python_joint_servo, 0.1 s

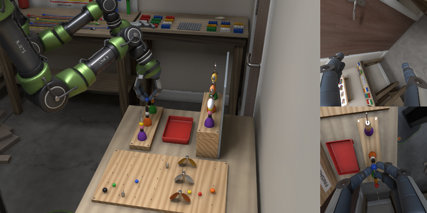R joints -23 11 97 -31 -88 -125, 540 -82 133, -5 3 -100, -80 59 6, 5, tips 0 -12 146, 12 13 147, -12 7 146. L joints 0 9 109 0 -102 0, 642 221 226, 83 0 -56, -56 0 -83, 126, tips 0 75 145, 12 -74 147, -12 -74 147. Torso joints 778. Base. Camera 126 -1176 826, 33 78 -53, 92 -40 -1
right.servo_j([-0.397, 0.195, 1.699, -0.541, -1.536, -2.187])
right.gripper.move(0.005)
right.move_thumb(0.000, -0.012, 0.146)
right.move_index(0.012, 0.013, 0.147)
right.move_middle(-0.012, 0.007, 0.146)
left.servo_j([0.001, 0.152, 1.909, 0.001, -1.785, -0.003])
left.gripper.move(0.126)
left.move_thumb(0.000, 0.075, 0.145)
left.move_index(0.012, -0.074, 0.147)
left.move_middle(-0.012, -0.074, 0.147)
torso.move(0.778)
base.move(0.000, 0.000, 0.000)

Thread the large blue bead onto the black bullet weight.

right.servo_j([-0.397, 0.183, 1.654, -0.543, -1.484, -2.156])
right.gripper.move(0.000)
right.move_thumb(0.000, -0.008, 0.145)
right.move_index(0.012, 0.009, 0.146)
